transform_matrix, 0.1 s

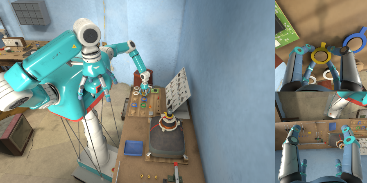R 365 -245 1418, 0 0 -100, 48 88 1, 126, tips 0 -73 123, 72 0 123, 0 72 123, -72 0 123. L 229 545 746, -2 0 -100, 65 -76 -1, 47, tips 0 31 123, 30 0 123, 0 -30 123, -30 0 123. Base. Camera 706 -630 1806, -33 70 -63, 91 42 -1
right matrix: -0.879 0.478 0.003 0.365 0.478 0.879 0.004 -0.245 -0.001 0.005 -1.000 1.418; gripper: 0.126; thumb: 0.000 -0.073 0.123; index: 0.072 0.000 0.123; middle: 0.000 0.072 0.123; ring: -0.072 0.000 0.123
left matrix: 0.756 0.654 -0.017 0.229 0.654 -0.756 -0.002 0.545 -0.014 -0.010 -1.000 0.746; gripper: 0.047; thumb: 0.000 0.031 0.123; index: 0.030 0.000 0.123; middle: 0.000 -0.030 0.123; ring: -0.030 0.000 0.123
base: 0.000 0.000 0.000

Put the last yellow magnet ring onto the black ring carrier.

left gripper: 0.032; thumb: 0.000 0.024 0.121; index: 0.021 0.000 0.120; middle: 0.000 -0.021 0.120; ring: -0.020 0.000 0.120
